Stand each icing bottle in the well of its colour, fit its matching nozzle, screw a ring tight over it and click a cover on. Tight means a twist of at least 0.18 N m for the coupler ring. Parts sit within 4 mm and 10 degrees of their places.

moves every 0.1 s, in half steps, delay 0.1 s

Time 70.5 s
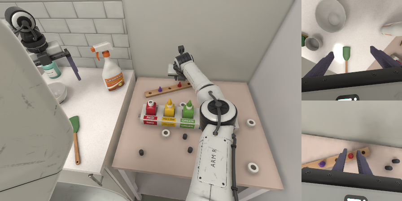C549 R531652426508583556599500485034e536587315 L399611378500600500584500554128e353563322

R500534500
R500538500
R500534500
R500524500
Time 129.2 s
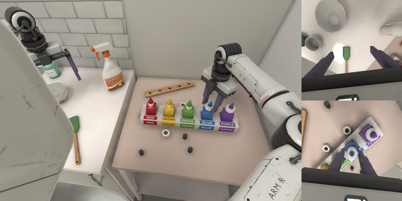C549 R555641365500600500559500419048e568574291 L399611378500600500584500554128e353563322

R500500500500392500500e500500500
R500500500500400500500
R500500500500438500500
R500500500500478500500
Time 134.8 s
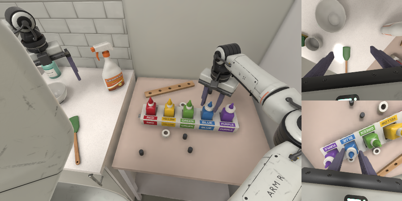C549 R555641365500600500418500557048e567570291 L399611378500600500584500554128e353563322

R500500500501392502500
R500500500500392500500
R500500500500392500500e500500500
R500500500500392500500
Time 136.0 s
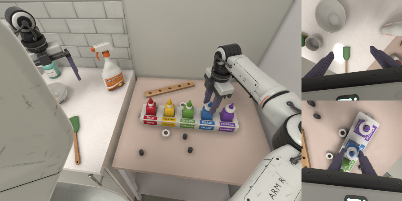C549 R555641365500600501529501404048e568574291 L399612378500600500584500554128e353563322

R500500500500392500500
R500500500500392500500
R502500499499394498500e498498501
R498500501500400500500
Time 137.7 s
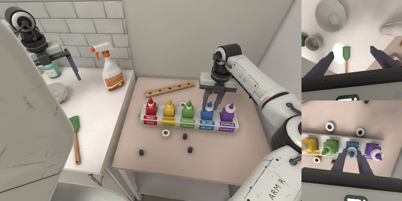C549 R555641365500600500596500472036e568575291 L399611378500600500584500554128e353563322

R500500500498598501500e497492502
R500500500498598501500
R498500501500598500500
R497500499500598500500
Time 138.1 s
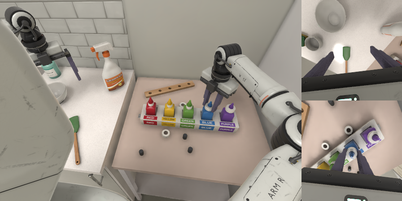C549 R555641365500600500551500414036e568574291 L399611378500600500584500554128e353563322

R497500499500598500500
R500500500500598500500
R500500500501598502500
R500500500501598502500e500492500
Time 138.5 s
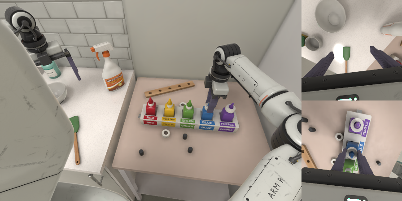C549 R555641365501600500479500402036e568574291 L399611378500600500584500554128e353563322

R497500499498598501500
R497500499498598501500
R497500499500596500500
R499500498501596502500
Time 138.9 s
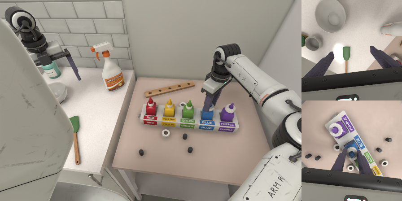C549 R555641365501600500418501443036e567572291 L399612378500600500584500554128e353563322

R499500498499598503500
R497500499499598503500e497490502
R497498499498598501500
R497498499500598500500
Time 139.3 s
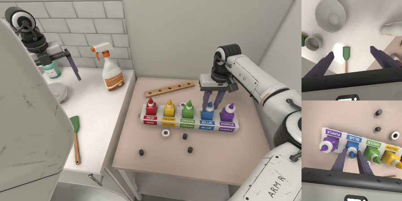C549 R555642365501600500401501513036e567571291 L399612378500600500584500554128e353563322

R497498499501592502500
R497498499501556502500
R498498501501520502500
hold
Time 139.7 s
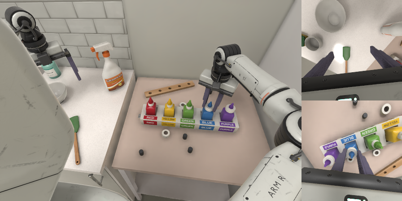C549 R555642365501600500420500560036e567571291 L399611378500600500584500554128e353563322

hold
R498498501500504500515
hold
hold
hold
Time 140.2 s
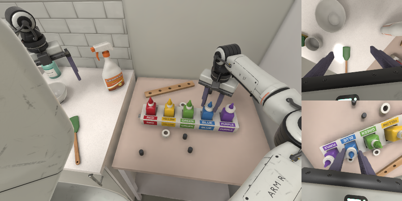C549 R555641365500600500421500561051e567571291 L399611378500600500584500554128e353563322

hold
hold
R500492500500498500500
R500474500500492500500
R505458508500486500500
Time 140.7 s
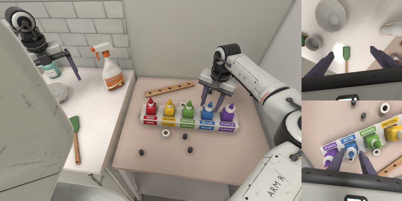C549 R555641365500600500421500562051e567570291 L399611378500600500584500554128e353563322

R513448520502478499500
R526462541503472498500
R543496560503472498500
R543538560502472499500
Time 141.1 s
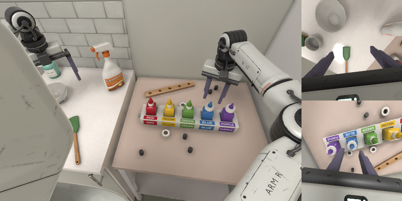C549 R558631370501600502413500548051e563568294 L399611378500600500584500554128e353563322

R529574543502472499500
R516594525503472498500
R510600512505472497500
R504586507504476500500
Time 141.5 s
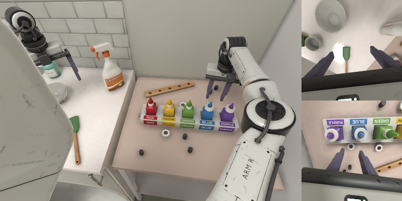C549 R565645380501600503404500529051e556576303 L399612378500600500584500554128e353563322

R502562503503482501500
R501534502502490499500
R500512500
hold
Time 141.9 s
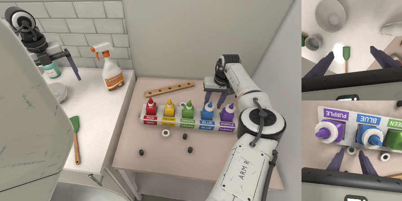C549 R565659381500600505401500515051e556583303 L399611378500600500584500554128e353563322

R500500500
hold
R500508500
R500518500
R500528500
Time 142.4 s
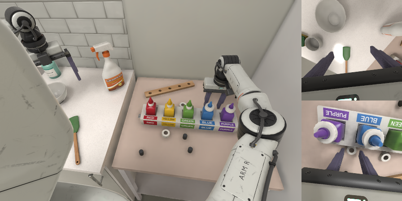C549 R565660381501600505401500515051e556583303 L399611378500600500584500554128e353563322

R500534500
R500528500
hold
hold
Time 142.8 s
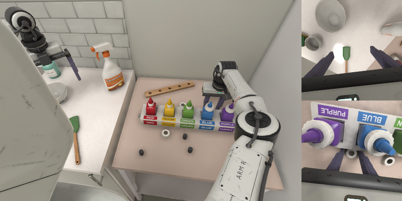C549 R565666381501600505401500515051e555587304 L399612378500600500584500554128e353563322

R500500500500500500472
R500500500
hold
hold
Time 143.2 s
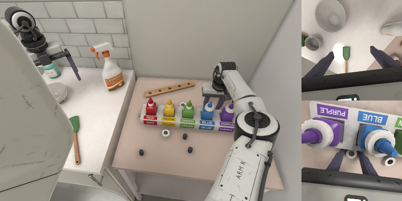C549 R565667381501600505401500515051e555587304 L399611378500600500584500554128e353563322

hold
hold
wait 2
R500482500500496500500
R500460500500492500500
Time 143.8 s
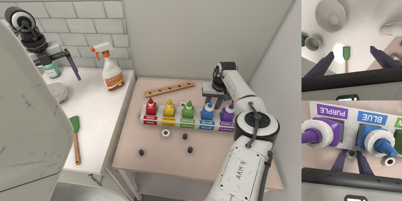C549 R565667381501600505401500515037e555587304 L399611378500600500584500554128e353563322

R500428500500486500500
R500406500500480500500
R500396500500478500500
R495396496500476500500
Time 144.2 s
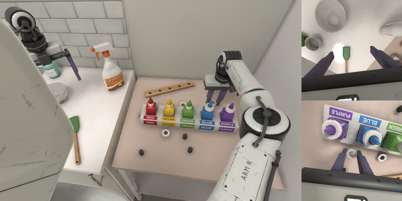C549 R565652381500600505400500504037e557580303 L399611378500600500584500554128e353563322

R477402491500476500500e500446493
R456416483498476501500
R428446472498476501500
R409476465500476500500
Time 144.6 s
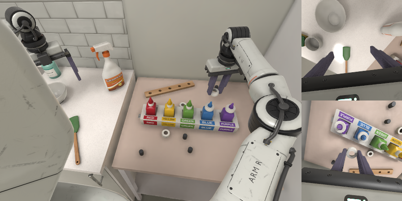C549 R560631379499600505401500486037e557569300 L399612378500600500584500554128e353563322

R404494461500476500500
R407498464498478501500
R425502471498484504500
R451502482499490503500
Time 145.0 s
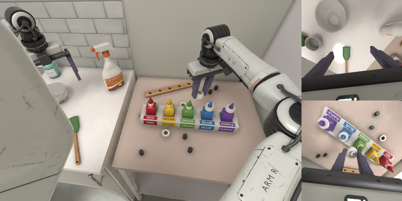C549 R540627371499600505405501468037e562565295 L399611378500600500584500554128e353563322

R476502492499494503500
R493500497
hold
hold
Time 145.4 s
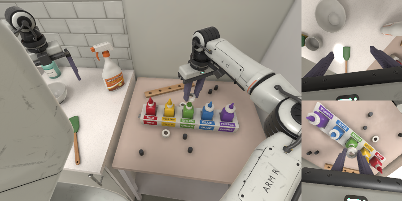C549 R533627368498600505407500463037e562565295 L399611378500600500584500554128e353563322

R500504500
R500510500
R500518500
R500524500
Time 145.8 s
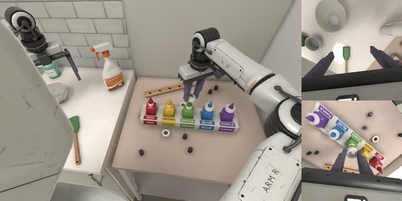C549 R533628368498600505407499463037e562566295 L399611378500600500584500554128e353563322

R500526500
R501526502
R500526500
R500526500
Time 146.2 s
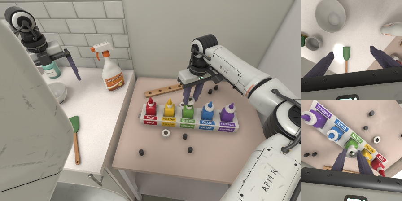C549 R533634368498600505407499463037e562568295 L399611378500600500584500554128e353563322

R500524500
R500522500500500500516
hold
R500512500
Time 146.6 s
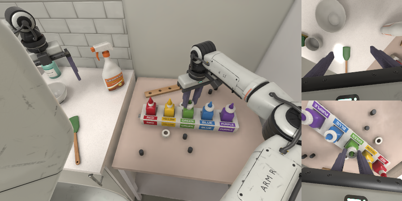C549 R533638368498600505407500463037e563570295 L399611378500600500584500554128e353563322

hold
hold
hold
R500498500
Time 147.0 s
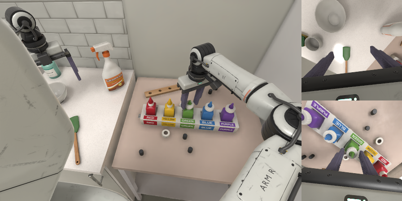C549 R533640368498600505407499463053e563571296 L399612378500600500584500554128e353563322

hold
R500500500498500497500
R500500500495500496500
R500500500493500497500
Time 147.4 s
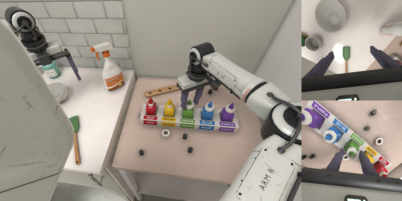C549 R533640368499600504407500463053e562571296 L399611378500600500584500554128e353563322

R502502499494494499500
R500502500497460499500
R500500500499424498500e497498502
R500500500499408498500
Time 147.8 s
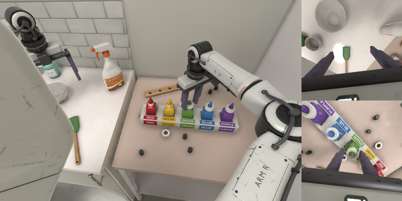C549 R533640368500600500417500444053e560571298 L399611378500600500584500554128e353563322

R500498500500404500500
R500500500500404500500
R500500500500406500500
R500500500498406501500
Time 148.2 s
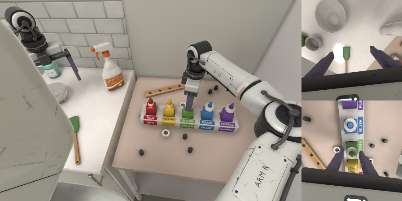C549 R533640368500600500475500403053e560571298 L399611378500600500584500554128e353563322

R500500500500404500500
R500500500500404500500e500500500
R502500499500406500500
R500500500500406500500
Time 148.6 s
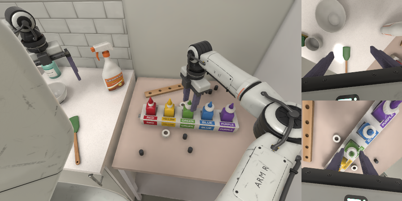C549 R533640368500600500546500411053e561573298 L399611378500600500584500554128e353563322

R500500500500404500500
R500500500500404500500
R500500500500406500500
R500500500500406500500
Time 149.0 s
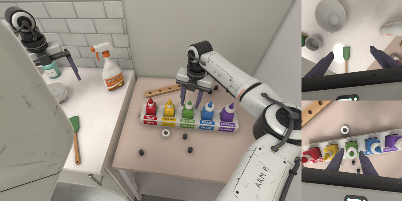C549 R533640368500600500593500464053e561574298 L399611378500600500584500554128e353563322

R500500500500412500500e498496501
R500500500500444500500
hold
hold
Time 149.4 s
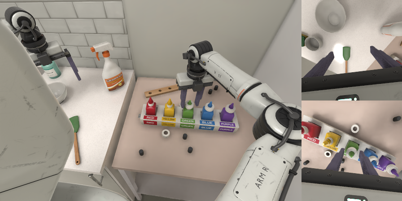C549 R533640368500600500599500515053e561574298 L399612378500600500584500554128e353563322

R500502500500500500470
hold
hold
hold
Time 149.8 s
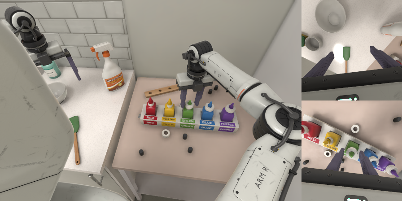C549 R533640368500600500599500515053e561574298 L399611378500600500584500554128e353563322

hold
hold
R500500500500508500500
R500500500500546500500
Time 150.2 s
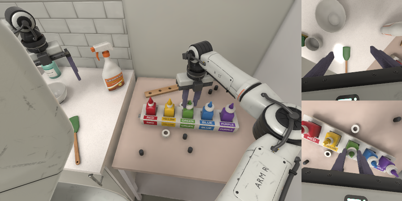C549 R533640368500600500599500514036e561574298 L399611378500600500584500554128e353563322

R500500500500588500500
R500500500500604500500
R500500500500608500500
R500500500500608500500
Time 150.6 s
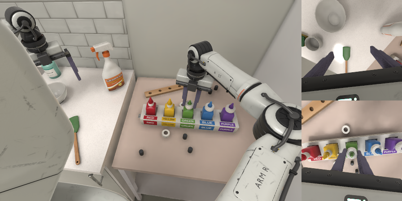C549 R533640368500600500588500452036e561574298 L399611378500600500584500554128e353563322

R498500501500608500500e497490502
R498500501500608500500
R500500500500608500500
R500500500500608500500
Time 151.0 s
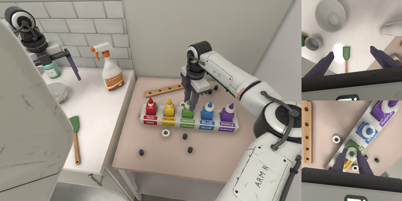C549 R533640368501600500524500403036e560572298 L399611378500600500584500554128e353563322

R500500500501608502500
R500500500501608502500
R498500501500610500500e497490499
R498500501500610500500
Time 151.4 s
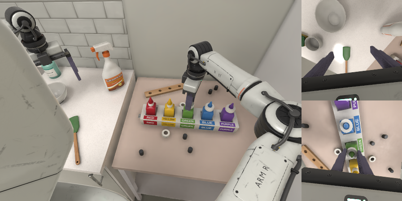C549 R534640368500600500445500417036e561572298 L399611378500600500584500554128e353563322

R498500501500608500500
R500500500501608502500
R500500500501608502500
R500500500500608500500e497490499
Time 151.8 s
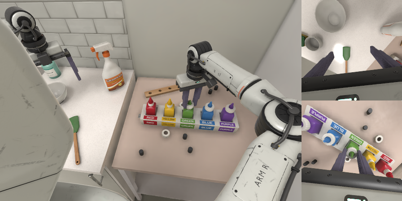C549 R534640368500600500401500484036e560570298 L399611378500600500584500554128e353563322

R498500501500608500500
R498500501500608500500
R498500501500608500500
R500500500500608500500
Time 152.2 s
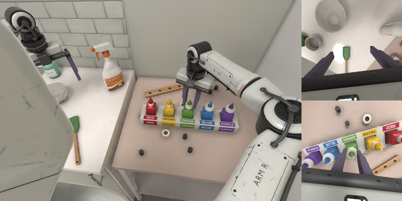C549 R533640368500600500422500562036e560569298 L399611378500600500584500554128e353563322

R500500500500608500500e497490499
R500500500500608500500
R500500500500608500500
R500500500500610500500
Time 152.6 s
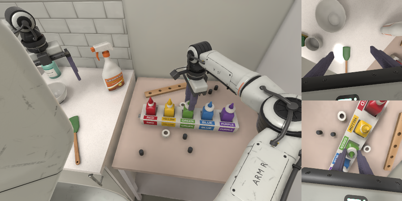C549 R533640368500600500492500600036e559567298 L399611378500600500584500554128e353563322

R500500500500610500500e496486498
R500500500500608500500
R500500500500600500511
R500500500500562500500
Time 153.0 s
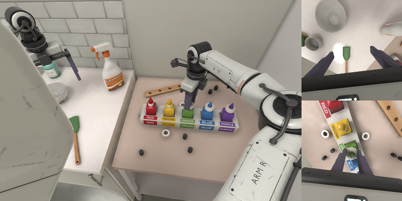C549 R533641368500600500568500573036e558565298 L399611378500600500584500554128e353563322

R500500500500522500500
hold
hold
hold
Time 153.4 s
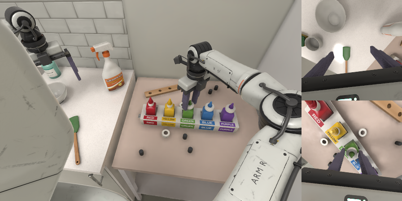C549 R533641368500600500580500560047e558564298 L399611378500600500584500554128e353563322

R500500500
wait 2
R500500500500454500500
R500500500500408500500
R500500500500392500500
R500500500500392500500
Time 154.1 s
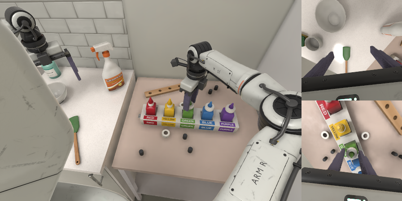C549 R533640368500600500555500583047e558565298 L399611378500600500584500554128e353563322

R500500500500392500500
R500502500500392500500e503506498
R500500500500392500500
R500500500501392502500
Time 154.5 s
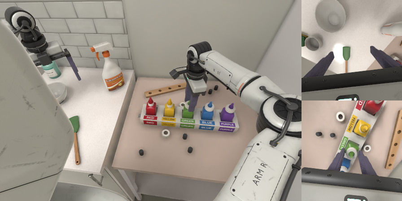C549 R533641368500600500476500597047e559567298 L399611378500600500584500554128e353563322

R500500500501392502500
R500500500500392500500
R500500500500392500500e500500500
R500500500500392500500
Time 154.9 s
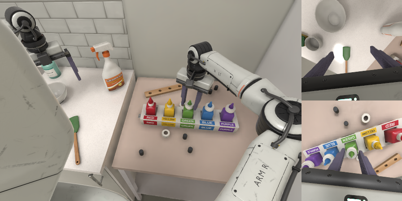C549 R533641368500600500412500548047e560569298 L399611378500600500584500554128e353563322

R500500500500392500500
R500500500500392500500
R500500500500392500500
R500500500500392500500
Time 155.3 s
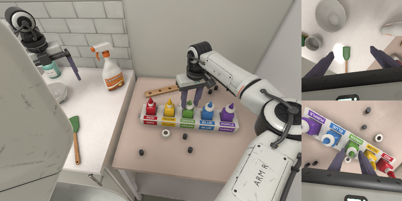C549 R533641368500600500405500468047e560570298 L399612378500600500584500554128e353563322

R500500500500392500500
R500500500500392500500
R500500500500392500500e500500500
R500500500500392500500
